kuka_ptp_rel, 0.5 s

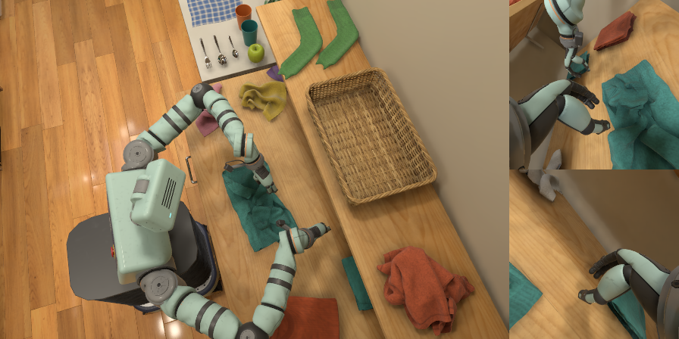R joints 118 74 -89 106 89 -66 76, 649 -182 885, 8 2 -100, 98 17 8, 34, tips 13 16 105, 17 62 105, 4 62 105. L joints 109 57 -58 110 114 -82 44, 527 16 937, -1 0 -100, -51 86 0, 35, tips 13 -16 105, 18 -63 105, 4 -63 105. Torso joints 88. Base. Camera 414 -392 2130, 8 37 -93, 96 -28 -4

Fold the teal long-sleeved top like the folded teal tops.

R: PTP_REL {A1 -2.81, A2 2.72, A3 2.37, A4 -1.86, A5 4.80, A6 6.72, A7 -17.34}
L: PTP_REL {A1 -4.03, A2 -8.32, A3 0.56, A4 -2.04, A5 0.16, A6 2.15, A7 -13.22}
L: GRIP(34.5)
